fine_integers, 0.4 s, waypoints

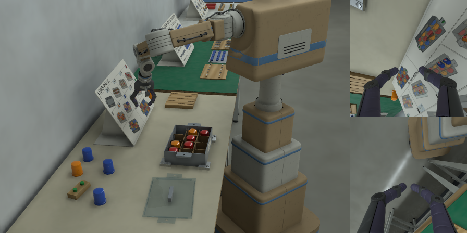R 251 -321 96, 0 1 -100, 21 98 1, 8, tips 0 -13 146, 0 12 146. L 286 533 128, 30 -3 -95, 26 96 5, 44, tips 0 31 146, 0 -30 147. Base. Camera -1250 1258 933, 77 -45 -46, -52 -85 -4
25050,-32058,9579,-3347,-31231,-120,827,0,-1302,14632,0,1185,14642,28633,53325,12835,3838,28099,191,4428,0,3060,14594,0,-3027,14668,0,0,0

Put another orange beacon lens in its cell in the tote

24870,-32115,9609,-3347,-31231,-128,845,0,-1302,14636,0,1157,14652,28439,53281,12928,3831,28084,202,4392,0,3096,14599,0,-3015,14674,301,183,-148
